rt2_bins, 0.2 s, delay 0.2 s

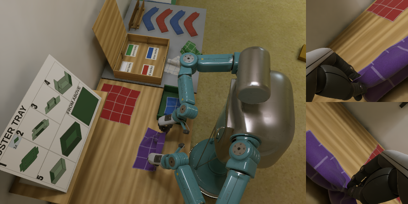R 427 103 129, -4 -1 -100, 99 11 -4, 0, tips 16 46 123, 22 55 126, 4 48 123. L 428 287 115, -4 -7 -100, -100 0 4, 0, tips 17 -47 124, 21 -55 127, 5 -40 122. Base. Camera 358 618 1256, 13 -50 -85, -97 -25 0

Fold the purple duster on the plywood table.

0 136 128 140 130 125 144 255 128 128 128 128 128 128 128 128 128 137 128 141 130 124 128 254 128 128 128 128 128 128 128 128 128 128 128 128
